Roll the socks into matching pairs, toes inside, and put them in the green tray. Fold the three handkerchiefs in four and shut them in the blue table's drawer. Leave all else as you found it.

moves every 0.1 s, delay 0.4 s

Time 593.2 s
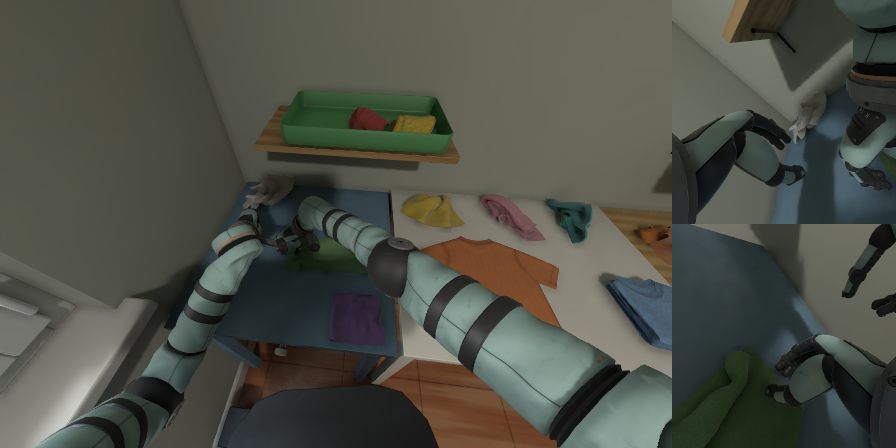C549 R468650351504600504400504505023t513522604i518557605m504557605e528577295 L449620349490593535529537412035t512484604i518437606m503437605e427619254 E497541

Ri500498500m500499500e499498501
R502498497i500499500
hold
hold
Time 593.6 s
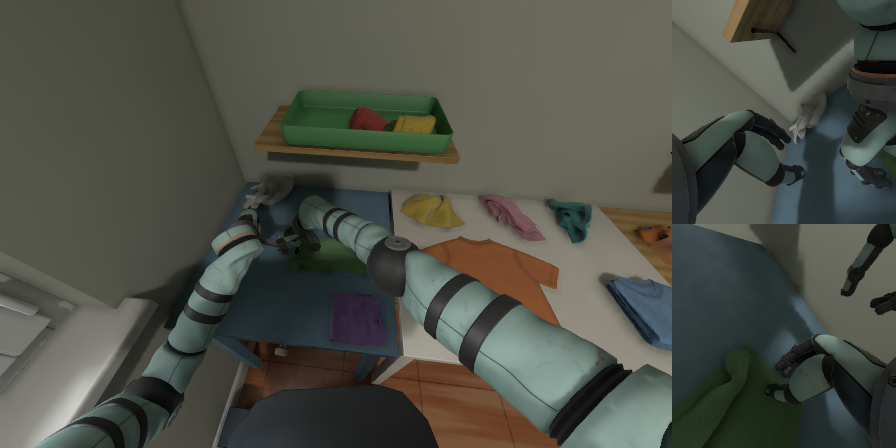C549 R468650351503600503400503505021t513523605i518556605m504556605e527577295 L449620349490593535529537412035t512484604i518437606m503437605e427619254 E497541

hold
hold
hold
hold
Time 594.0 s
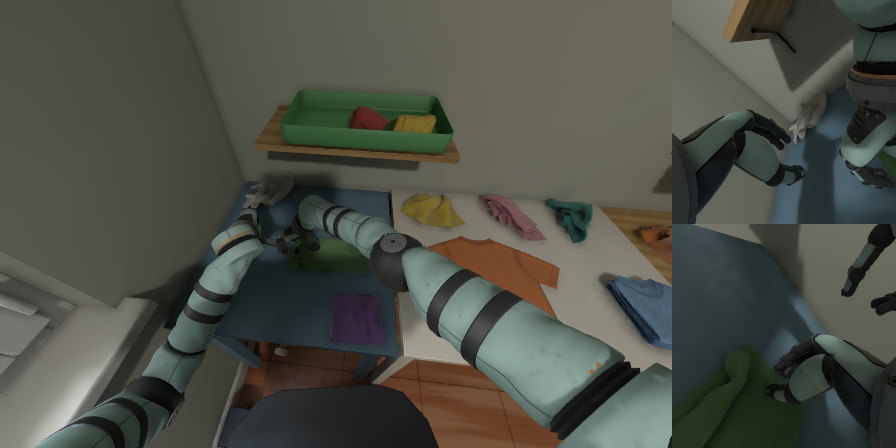C549 R468649351503600503400503505020t513523605i518556605m504555605e528576296 L449619349490593535529537412035t512484604i518437606m503437605e427619254 E497541

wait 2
R502497497500500499500i500500499m500501500
R503495497499500498500t500498500i500502500m500503500e496499498
R504494498499501498500i500503500
R504494497499500498500t500497500
R505495497t500496500i500504500m500503500
R505497497t500498500i500502500m500502500
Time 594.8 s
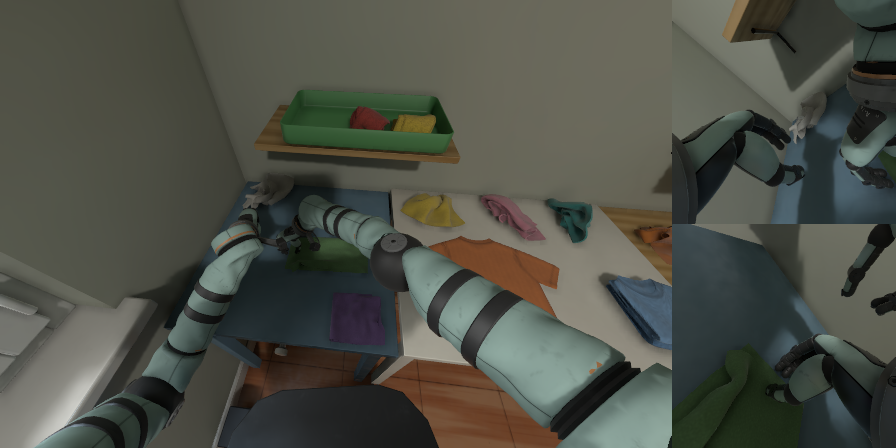C549 R468649351505600503400504505020t513523605i518555605m504556605e528576296 L449619349490593535529537412035t512484604i518437606m503437605e427619254 E497541

R506498498500500501500t500495500i500505500m500506500
R506498498500500502500t500498500i500502500m500502500
R506498497500500502500t500493500i500507500m500506500
R505498497500500502500t500498500i500502500m500501500
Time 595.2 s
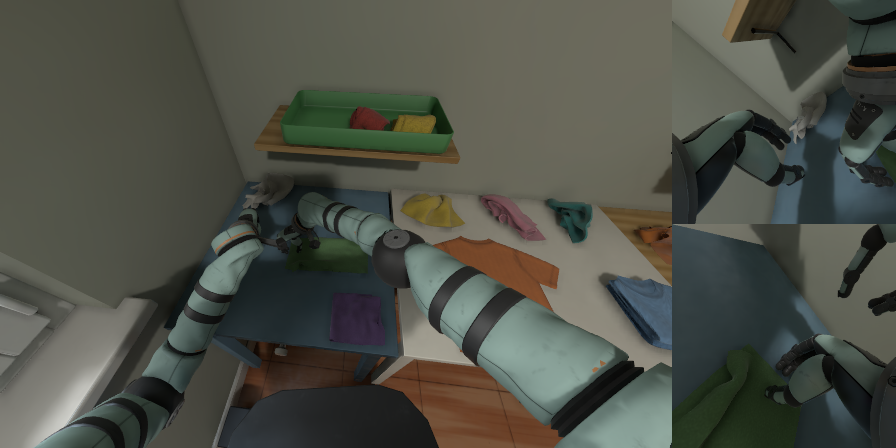C549 R470648351507600502400507505027t513519605i518559605m504559605e531574298 L449619349490593535529537412035t512484604i518437606m503437605e427619254 E497541

R504498498t500494500i500505500m500505500
R503498498500500501500
R502498498500500501500i500503500
hold
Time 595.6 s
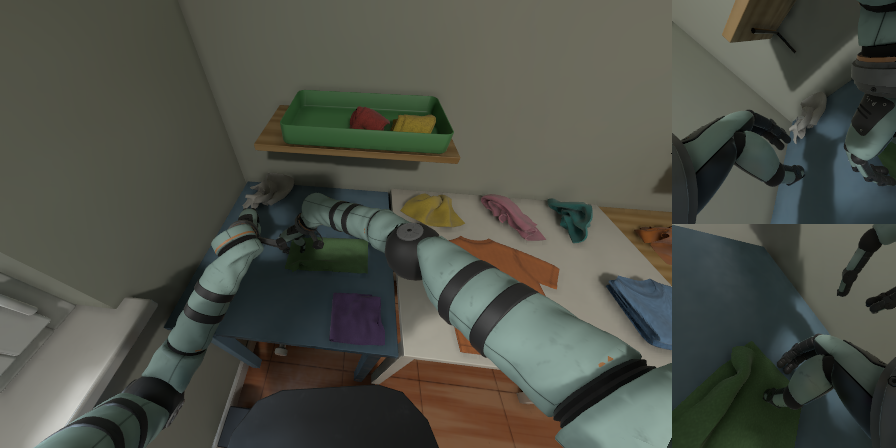C549 R471648351505600502400505505037t513515605i518564605m504564605e537574301 L449619349490593535529537412035t512484604i518437606m503437605e427619254 E497541

Rm500501500
hold
hold
hold
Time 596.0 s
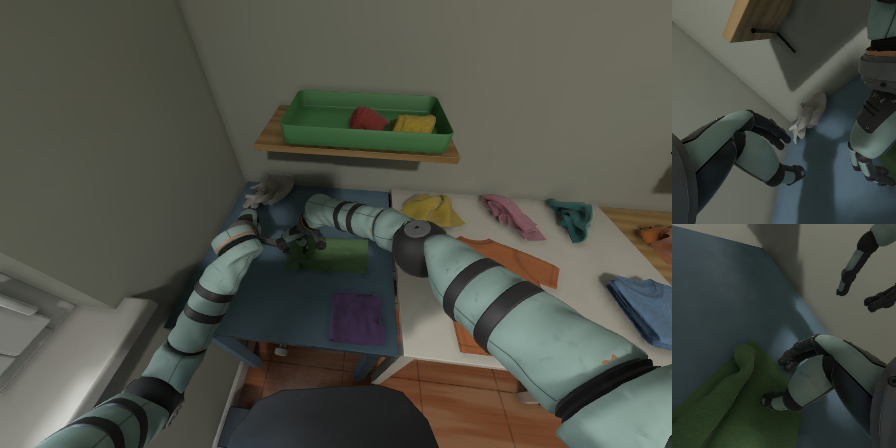C549 R472648351503600502400503505044t512511605i518567605m504568605e538574301 L449619349490593535529537412035t512484604i518437606m503437605e427619254 E497541

R501497497
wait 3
R502497498 L501500499
R502496498e507500505 L501504499e500504501
Re512501511 L500509499e500511502
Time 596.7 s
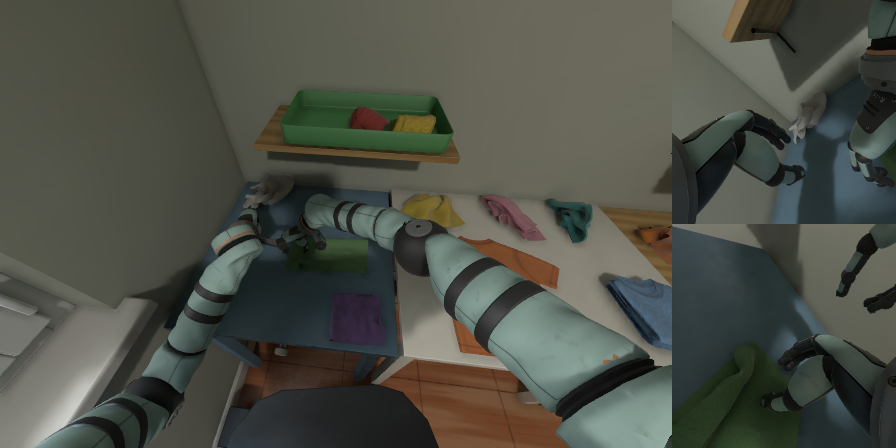C549 R472648350503600502400503505045t512510605i518568605m504568605e538574301 L449619349490593535529537412035t512484604i518437606m503437605e427619254 E497541

Re513501514 L500513500e500516503
Re513500515 L501514500e501519504
Re513501515 L501515499e501521504
Re512501515 L501515499e501522504
Re509502513 L500514499e501521505
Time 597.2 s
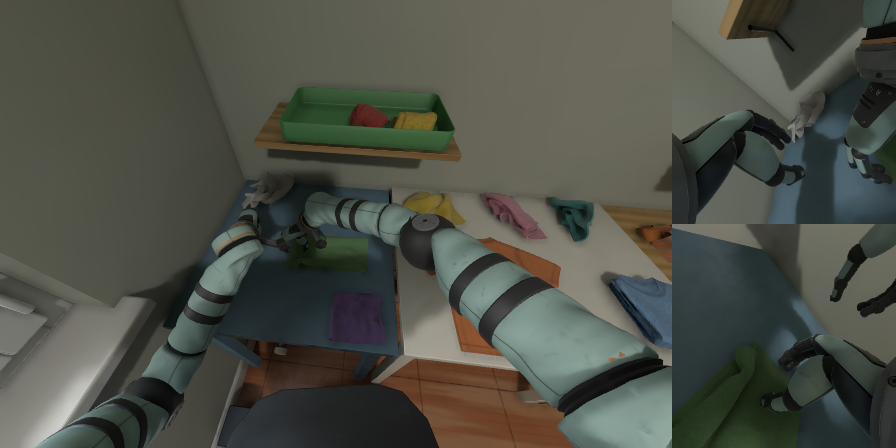C550 R472645349503600502400503505045t512510605i518568605m504568605e542571303 L449620348490593535529537411035t512484604i518437606m503437605e427619253 E497541

R500498498e507503510 L500512499e501519504
Re504503508 L501508499e501514504
R501499499 L501504499e501509504
R501498499
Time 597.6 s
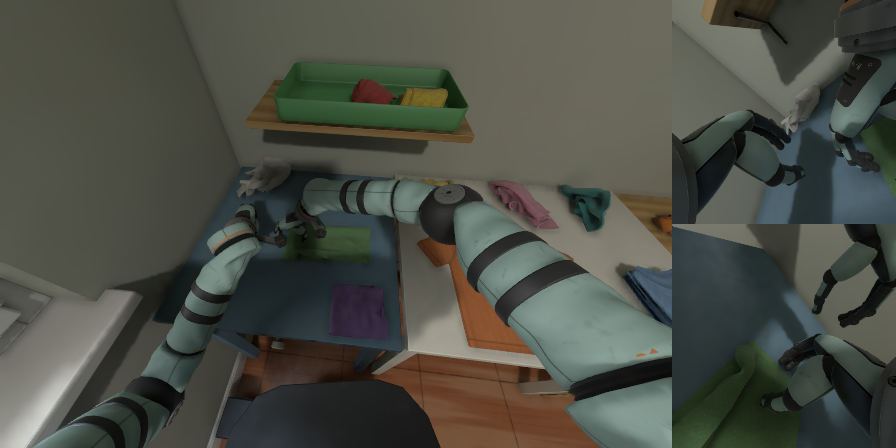C552 R473636344503600502400503505045t512510605i518568605m504568605e548561305 L449618343490593535529536411035t512484604i518437606m503437605e427619249 E497541

R501498498 L501498499
hold
hold
hold
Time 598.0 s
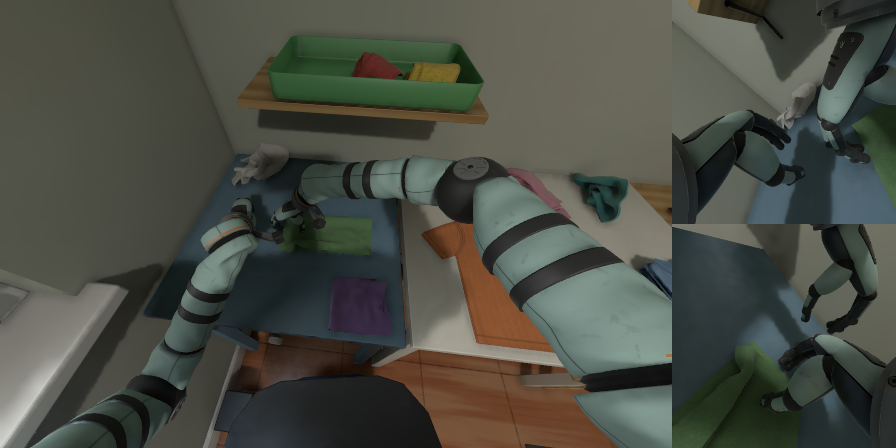C554 R473629340503600502400503505045t512510605i518568605m504568605e551554305 L449616339490593535529537411035t512484604i518437606m503437605e428619246 E497541

R501500499
R501501499500500501500
R501502500
R501502500500500501500
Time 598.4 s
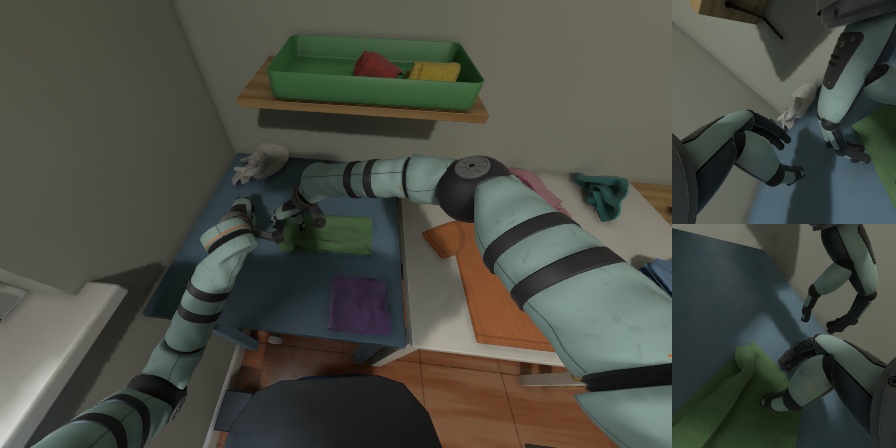C554 R473629340503600502400503505045t512510605i518568605m504568605e551554305 L449616340490593535529537412035t512484604i518437606m503437605e428619246 E497541

R500502500500500502500
R500502500i500501500
R501502499500500501500
R501502499
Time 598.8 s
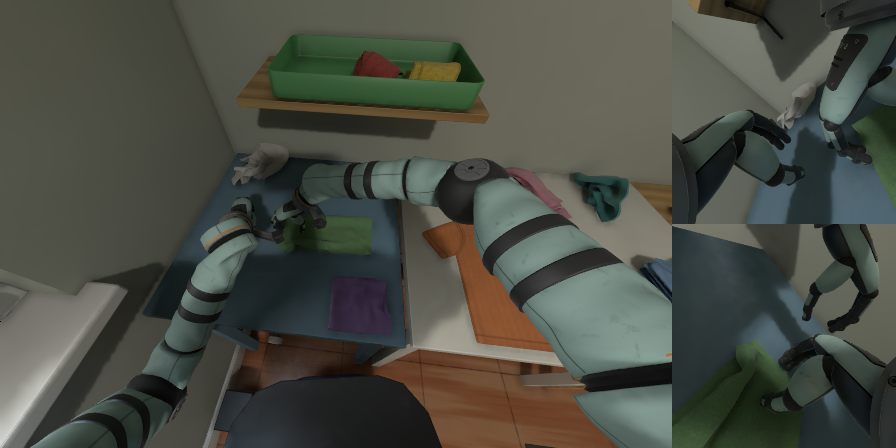C554 R473630341502600502400502505045t512510605i518568605m504568605e551556305 L449616340490593535529537411035t512484604i518437606m503437605e428619246 E497541

hold
hold
Ri500499500
hold
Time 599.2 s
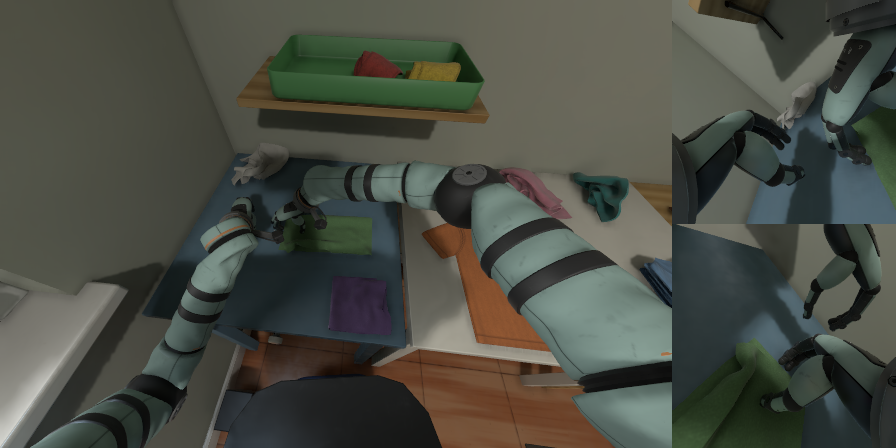C554 R473631341500600501400500505046t513510605i518568605m504568605e551558305 L449616340490593535529537412035t512484604i518437606m503437605e428619246 E497541

hold
Rt501508500i500495500m500498500
R500502500t501515498i500490499m500495499
R499502500t502523496i499485498m500492499
R498502499t501523495i499487498m500492499
R497501498i500490498m500492499
R498500498t500506498i500495499
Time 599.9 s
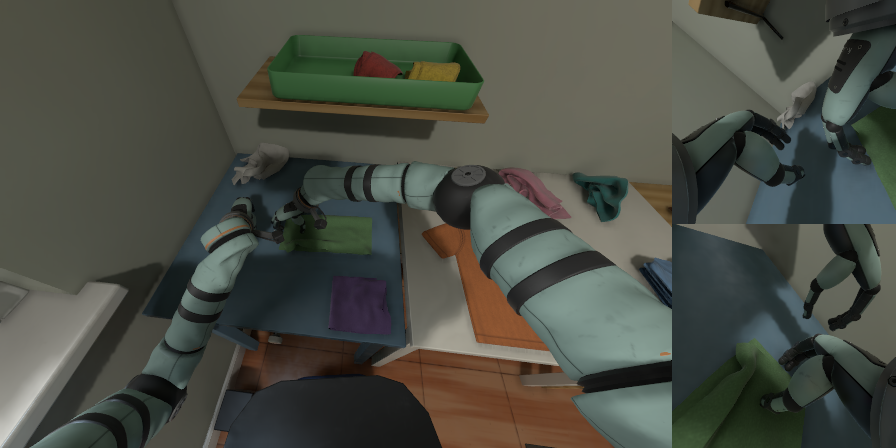C554 R472631341501600501400501505044t513511605i518567605m504567605e551558305 L449616340490593535529537412035t512484604i518437606m503437605e428619247 E497541

R499500498t500497501i501500500m500498500
Rt499490503i500505501m500501501
R499499499t499486504i500509502m500503502
Rt499488503
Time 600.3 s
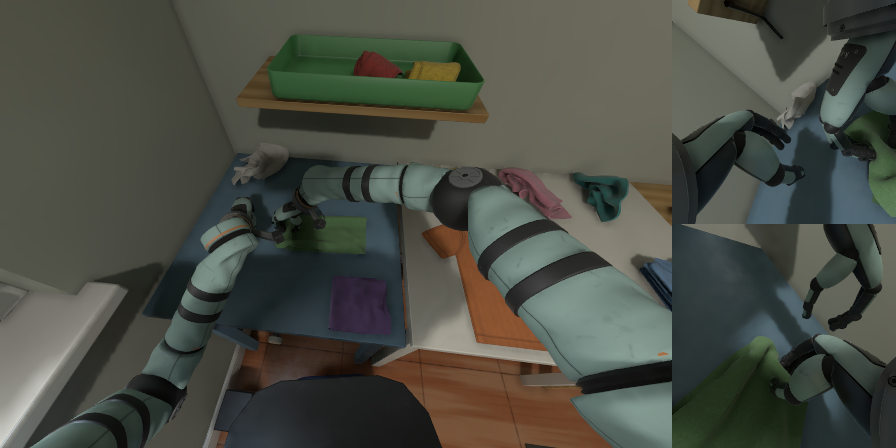C554 R471631341500600501400500505009t514534600i517552603m504558604e550558304 L449616340490593535529537411035t512484604i518437606m503437605e428619246 E497541

R499500499t499489503i500507502
Rt499490502m500502501
Rt500491502m500502501
Rt500492501i500502501m500501500
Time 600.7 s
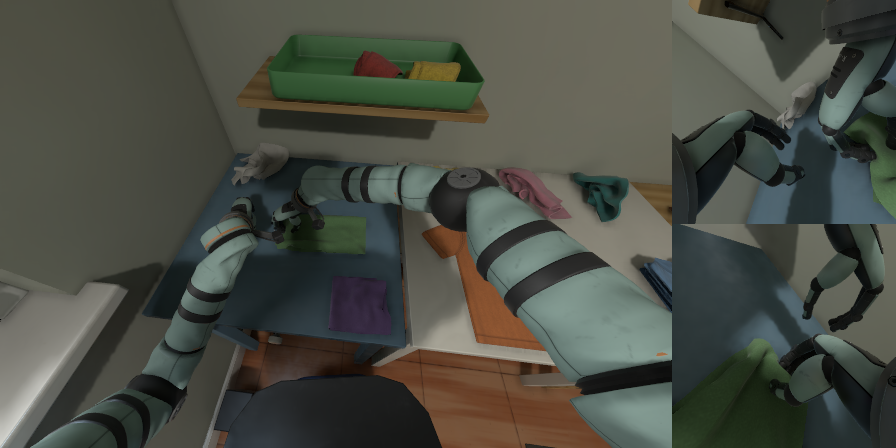C554 R471631341500600501400500505019t513526603i517556604m504558605e549559304 L449616340490593535529537412035t512484604i518437606m503437605e428619246 E497541

hold
Rm500500499
hold
Ri501500500
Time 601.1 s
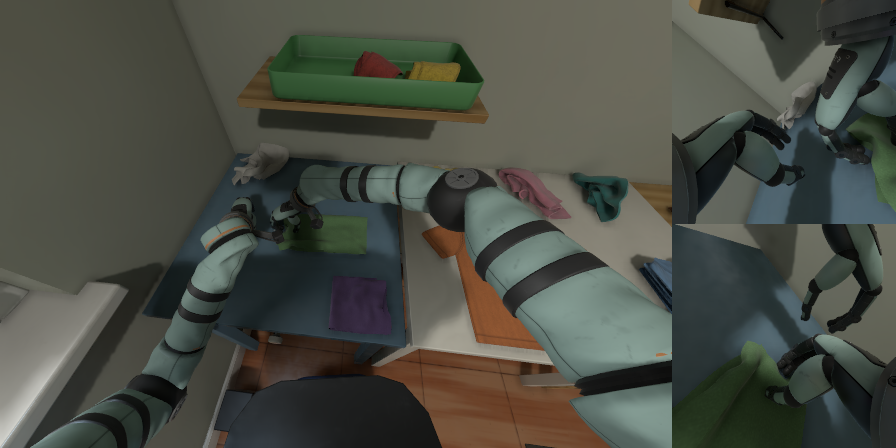C554 R470631342500600501400500505028t512520604i517561605m504560606e549559304 L449616340490593535529537412035t512484604i518437606m503437605e428619247 E497541

Rt501498500
hold
Rt500502499i500496499
Rt500508499i499493499m500499500
R501502498t501514497i499489497m500497499
R500502498t502520495i499486496m500495498
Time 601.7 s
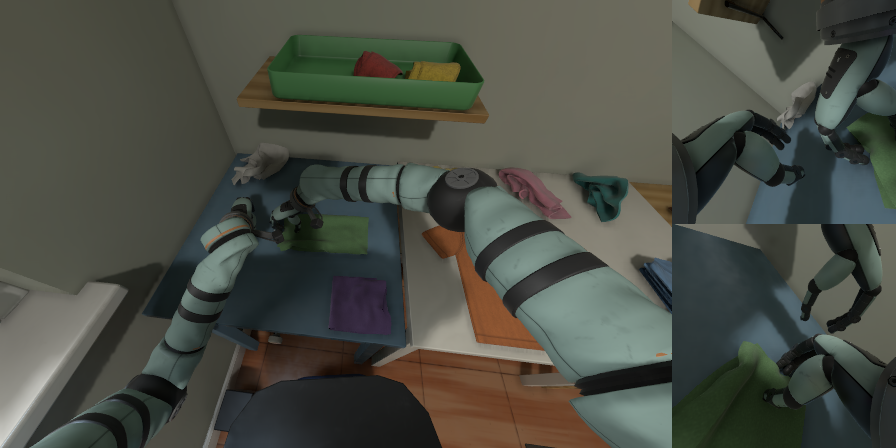C554 R470631342500600501400500505032t513517604i518561606m504560605e549558304 L449616340490593535529537411035t512484604i518437606m503437605e428619246 E497541

R499501499t502520494i500487496m500493498
R498500499
Ri500495499m500496500
R499499498t501508498i500494499m500496500
R499499498t501508497i500493498
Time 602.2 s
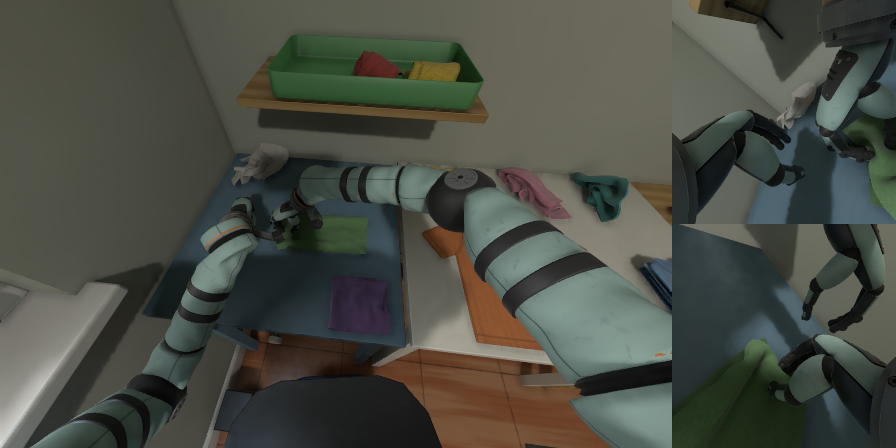C554 R470632342500600501400500505005t514534601i517547602m504555603e548559304 L449616340490593535529537411035t512484604i518437606m503437605e428619246 E497541

R498499499t501510497i499492498m500496500
Rt501511496i499491497m500496500
R499500499
R499500499t501512495i500490496m500497499
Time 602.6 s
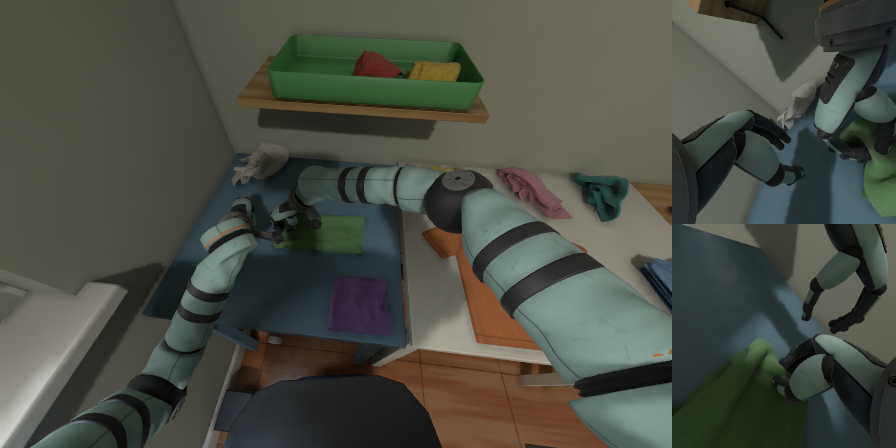C554 R469631341500600501400500505001t514535601i518547603m504550603e548559304 L449616340490593535529537412035t512484604i518437606m503437605e428619246 E497541

Rt501513495i500489496m500497499
R499500499
hold
R499500498t501514495i498489496m500497500
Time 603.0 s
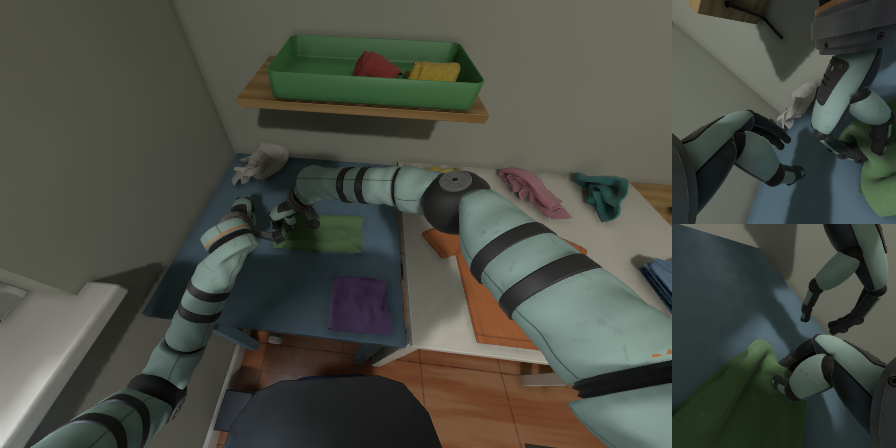C554 R468631342500600501400500505000t514535601i517546604m504548603e547559304 L449616340490593535529537411035t512484604i518437606m503437605e428619246 E497541

R499500498m500497499
R499500499t501514494i499488495
Rt502515494i500487495m500497499
R499501499
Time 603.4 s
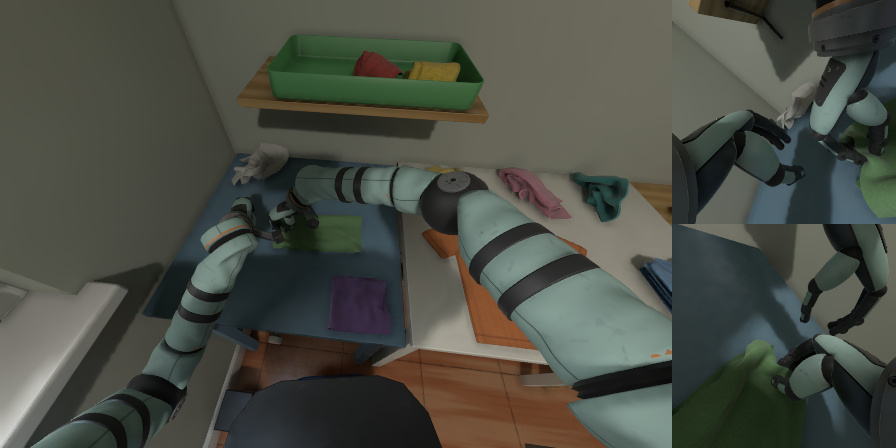C554 R468631342500600501400500505000t514535602i518546604m503546603e546559303 L449616340490593535529537411035t512484604i518437606m503437605e428619246 E497541

hold
Ri497487495m501497499
Rt502515493
hold
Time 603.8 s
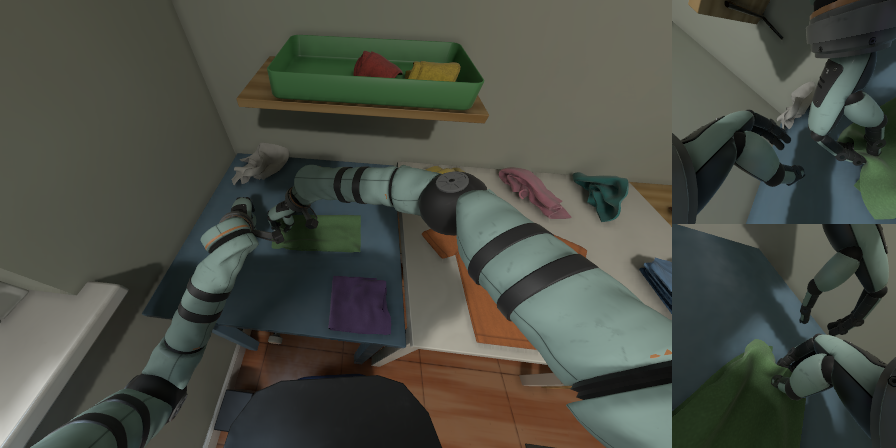C554 R467631342500600501400500505000t513536602i519546605m503545603e546560303 L449616340490593535529537411035t512484604i518437606m503437605e428619246 E497541

Rt503516493i499486494m500496498
Rt503516493i500486494
hold
hold
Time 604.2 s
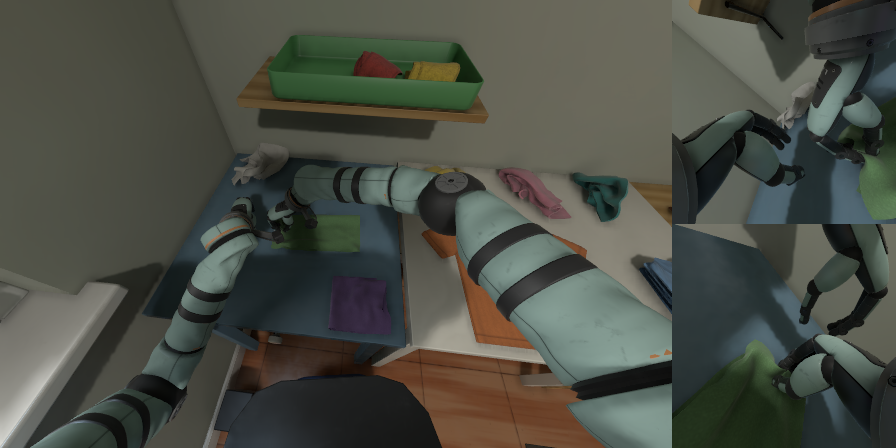C554 R467631342500600501400500505000t512536602i517546605m504545604e545560303 L449616340490593535529537412035t512484604i518437606m503437605e428619247 E497541

hold
hold
hold
R501499498500500501500
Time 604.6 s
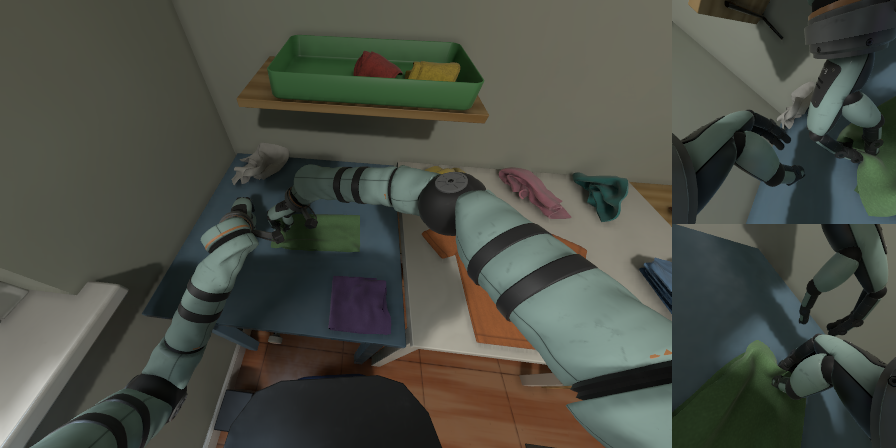C554 R467631342500600501400500505000t513536603i517546605m503545603e545560303 L449616340490593535529537411035t512484604i518437606m503437605e428619246 E497541

R502496499500499503500
R503492500499499504500
R505489500499499504500
R505488499500500505500
R505489498500500505500
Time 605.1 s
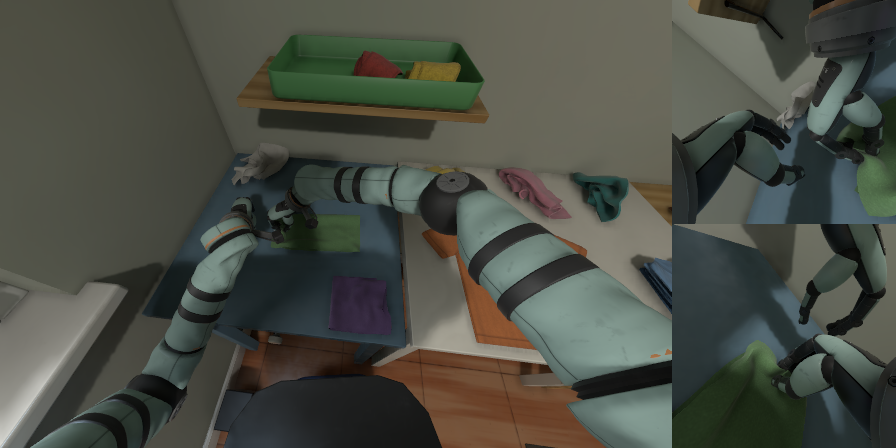C554 R467631342498600501400498505000t513536603i518546605m503545603e547560303 L449616340490593535529537411035t512484604i518437606m503437605e428619246 E497541

R507489498500500506500
R509488499500500507500
R509488499500499506500
R508489498500500506500
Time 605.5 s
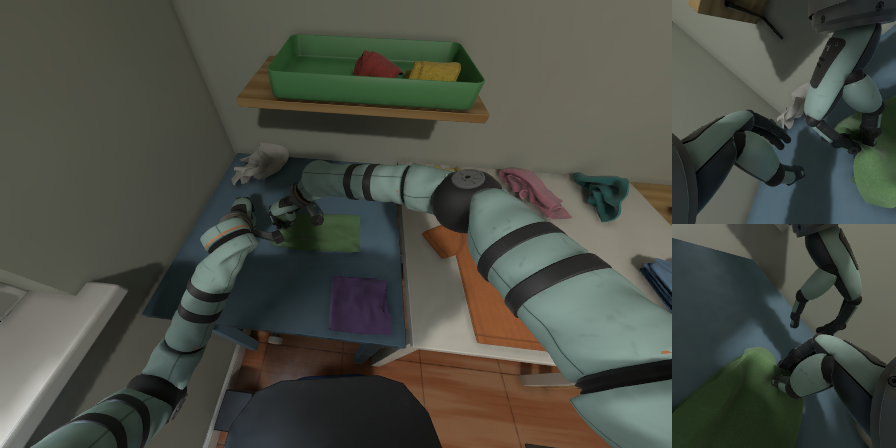C554 R469626342491600501400491504000t513536603i518546605m503545603e552559304 L449616340490593535529537411035t512484604i518437606m503437605e428619246 E497541

R507491498500500505500
R505493498500500503500
hold
R501498499
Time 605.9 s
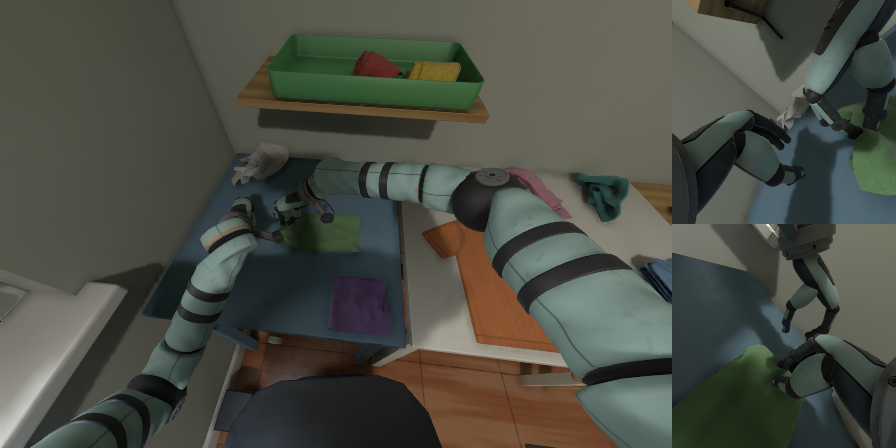C554 R472622342482598501402482504000t513536603i518546605m503545603e561560305 L449616340490593535529537411035t512484604i518437606m503437605e428619246 E497541

hold
hold
hold
hold
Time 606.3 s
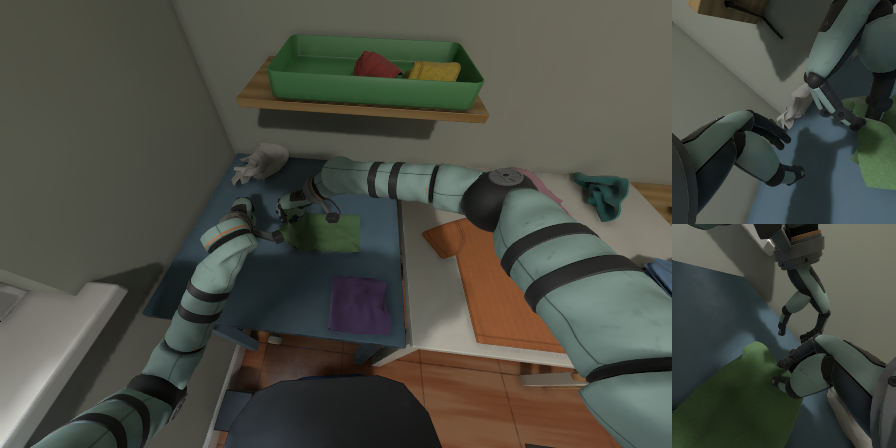C554 R473620342479598501402479504000t513536603i518546605m503545603e563560305 L449616340490593535529537411035t512484604i518437606m503437605e428619246 E497541

R500499499
hold
hold
R500499499500500501500
Re498500500
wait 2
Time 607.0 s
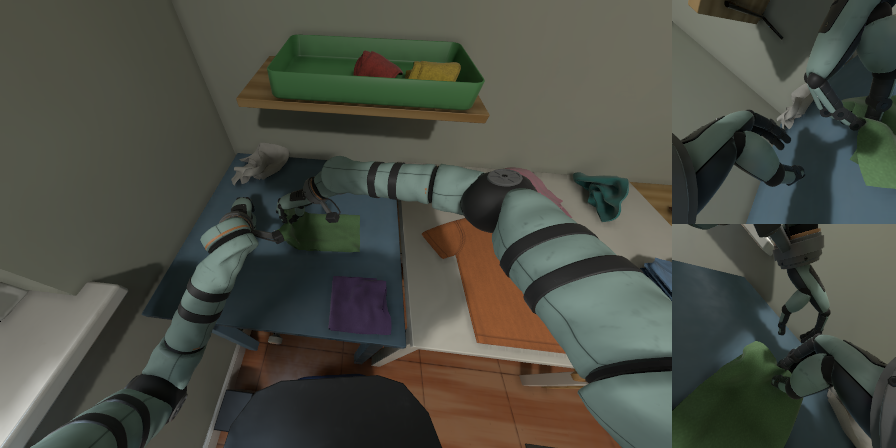C554 R473621342479598501402479504000t513536603i518546605m503545603e563560305 L449616340490593535529537411035t512484604i518437606m503437605e428619246 E497541

hold
hold
hold
hold
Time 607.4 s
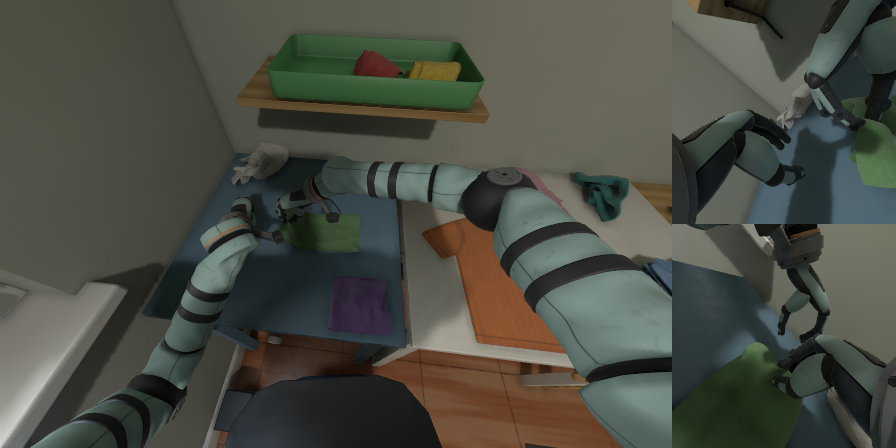C554 R473621342479598501402479504000t513536603i518546605m503545603e563559305 L449616340490593535529537411035t512484604i518437606m503437605e428619246 E497541

R504497498500500502500
R509495498500500504500
R515494498500500506500
R518493498501500509500
R520494498501500509500
R520495499500500509500
R519496498500500508500
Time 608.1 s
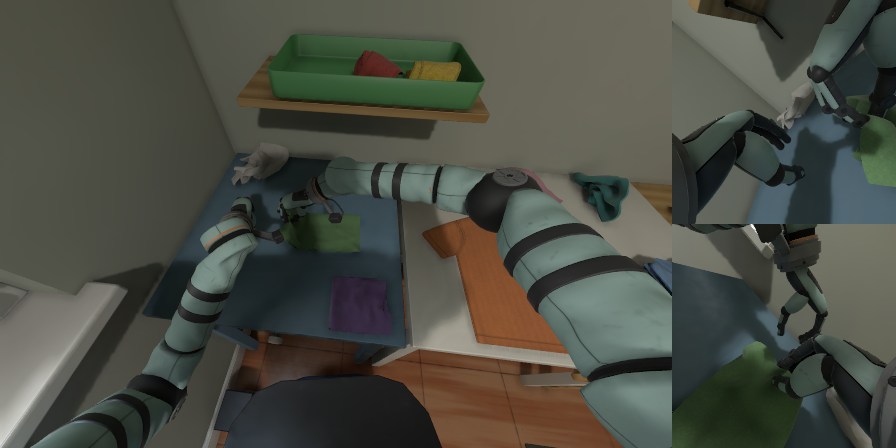C554 R475620342475597501403475504000t513536603i518546605m503545603e568561304 L449616340490593535529537411035t512484604i518437606m503437605e428619246 E497541

R518498498500499506500
R516499498500499505500
R516499498500500505500
R516499498500500505500
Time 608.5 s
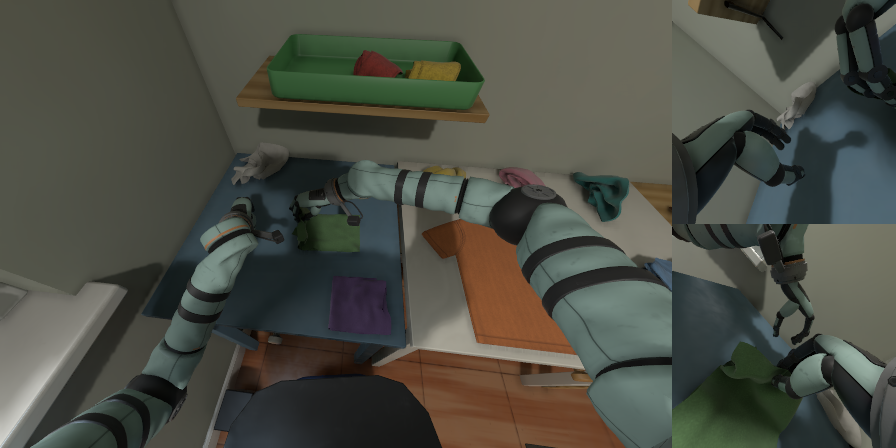C554 R483618341462593502408462504000t513536603i518546605m503545603e580568301 L449616340490593535529537411035t512484604i518437606m503437605e428619246 E497541

R515499499500500504500e510515490
R515500499500500503500
R514501498500500503500
R513502498
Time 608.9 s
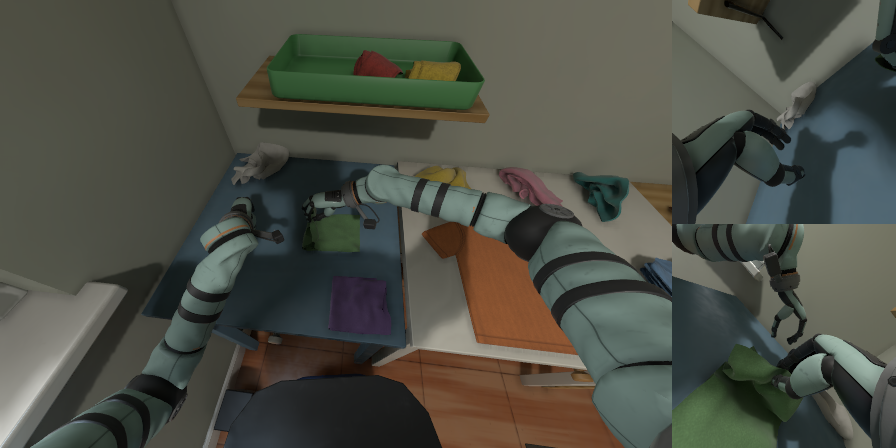C554 R490617341455589502411455503000t513536603i518546605m503545603e587573297 L449616340490593535529537411035t512484604i518437606m503437605e428619246 E497541

R513504498500500502500
R512505498500500502500e504513491
R511505499500500502500e502514491
R511506499
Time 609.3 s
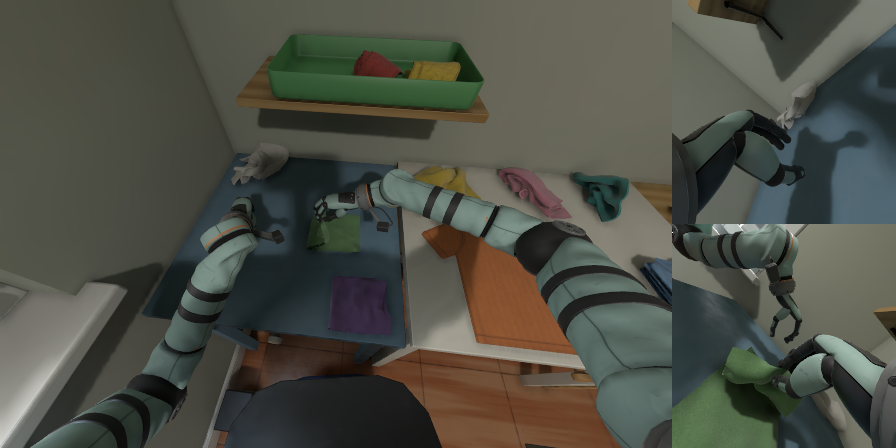C554 R497618341451587502413451503000t513536603i518546605m503545603e591577293 L449616340490593535529537411035t512484604i518437606m503437605e428619246 E497541

R511507498500500501500
R510507499500500501500
R509507499500500501500
R507506498e499511494
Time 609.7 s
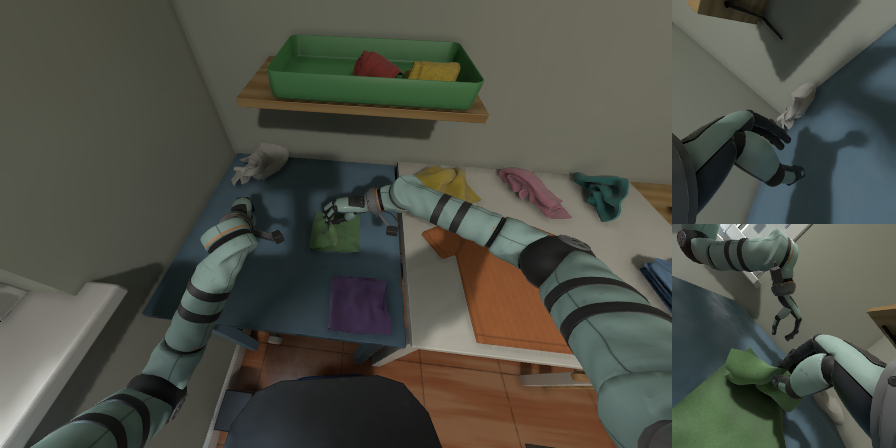C554 R502621341448586502414448503000t513536603i518546605m503545603e593582289 L449616340490593535529537411035t512484604i518437606m503437605e428619246 E497541

R505504499e497511494
R502502499e497506497
R500499499e498502500
Re498501501
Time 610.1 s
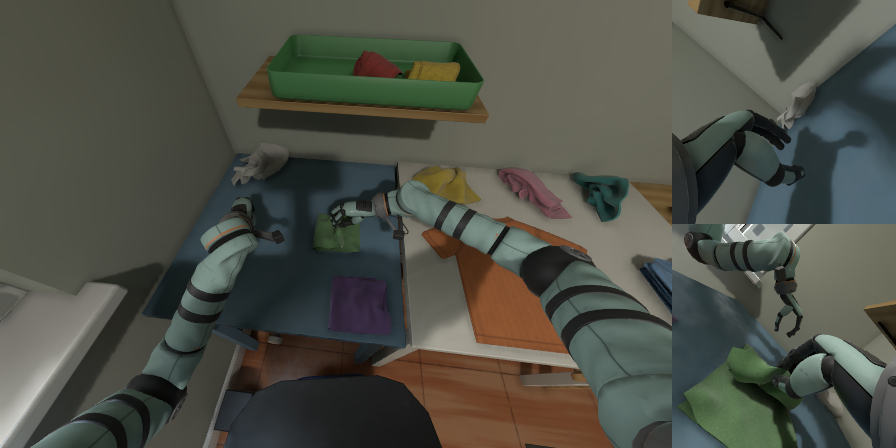C554 R506625340447585502415447503000t513536603i518546605m503545603e595586286 L449616340489593535529537411035t512484604i518437606m503437605e428619246 E497541

hold
hold
hold
R501500499
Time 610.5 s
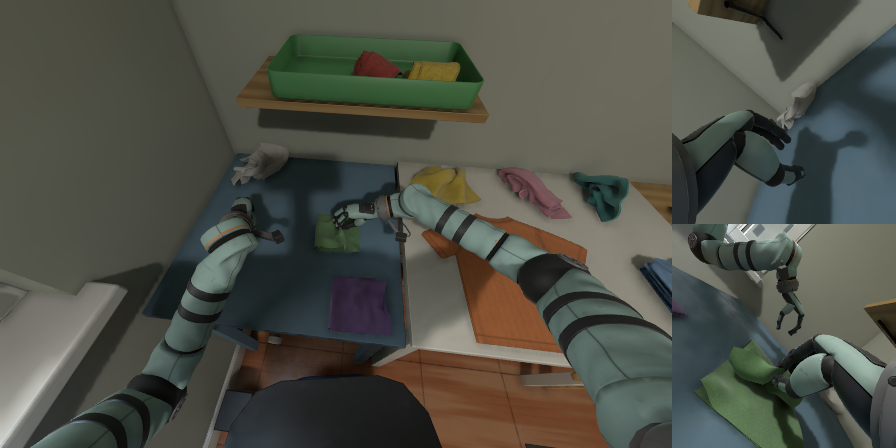C554 R507626340447585502415447503000t513536603i518546605m503545603e594587285 L449616340489593535529537411035t512484604i518437606m503437605e428619246 E497541

R503501499
R505503498
R507504498
R507504499
R507504499
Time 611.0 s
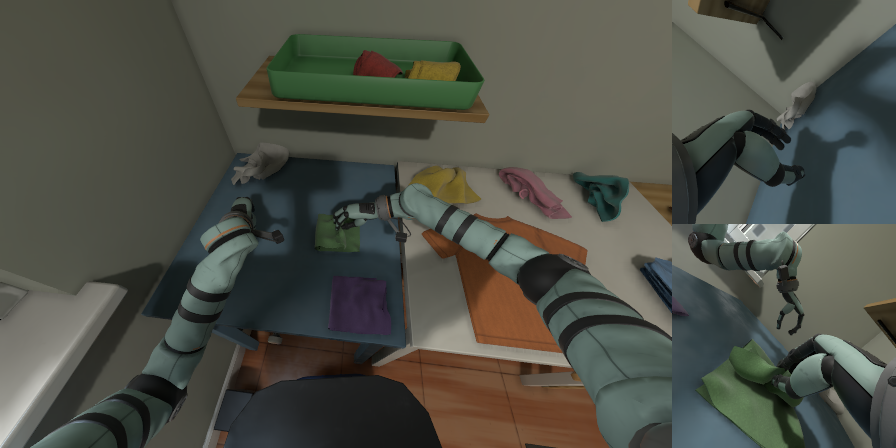C554 R508626340447585502415447503000t513536603i518546605m503545603e594588285 L449616340489593535529537411035t512484604i518437606m503437605e428619246 E497541

R505503499
R504502499
hold
hold
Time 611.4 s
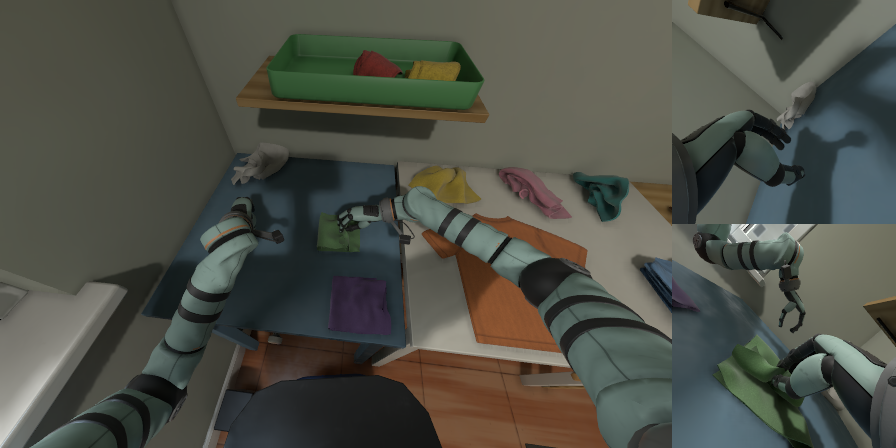C554 R511629340447585502415447503000t513536603i518546605m503545603e595589284 L449616340489593535529537411035t512484604i518437606m503437605e428619246 E497541

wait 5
R499498499500500499500
R500498499500500498500
R501498499500500496500t502511496i499489496m500498500
R501498499500500494500t501501500i500498499m500502501
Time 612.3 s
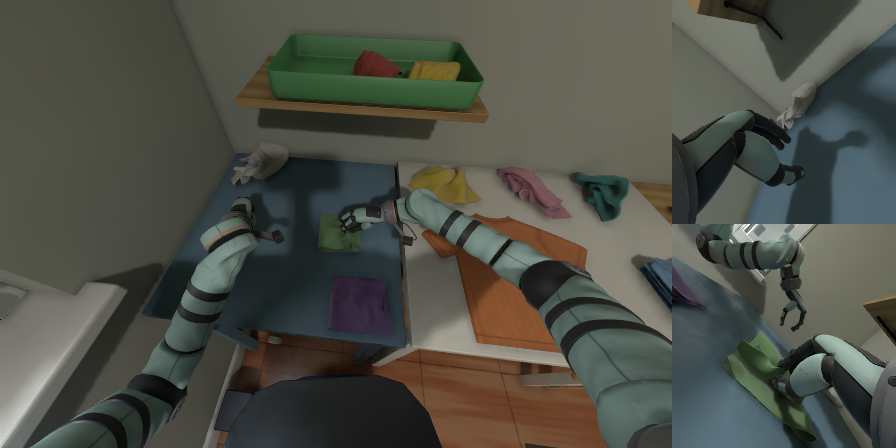C554 R512630340447585502415447503000t513536603i518546605m503545603e596589283 L449616340489593535529537411035t512484604i518437606m503437605e428619246 E497541

R501498499500500492500t500493502i500504500m500505502
R501497499500500491500
R500497499500500491500t500489501i500507500m500508501
R501497499499500491500t500496500i500503500m500503500
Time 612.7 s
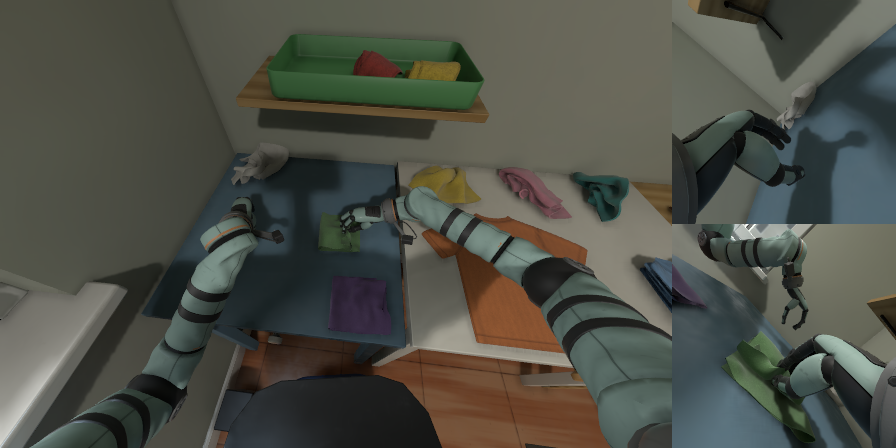C554 R512630340452588502412452503000t513535603i518546606m503545604e596587285 L449616340489593535529537411035t512484604i518437606m503437605e428619246 E497541

R501497499499500492500t500495500i500505500m500505500e499484510
R501497499500500493500i500502500m500502500
R501498499500500495500t500497500i500503500m500503500
R500498499500500497500t500498500
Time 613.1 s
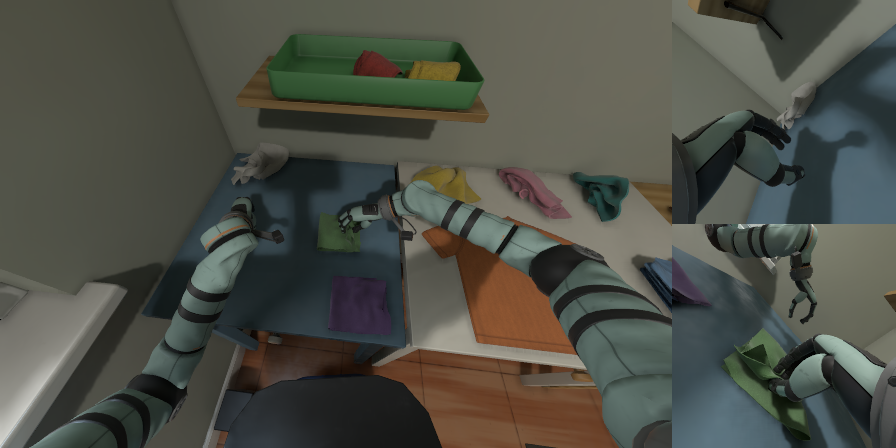C554 R513630340464593501407464504012t513527604i518552605m503552605e597581288 L449616340489593535529537411035t512484604i518437606m503437605e428619246 E497541

R500498499500500498500
hold
hold
Rt500499500i500501500
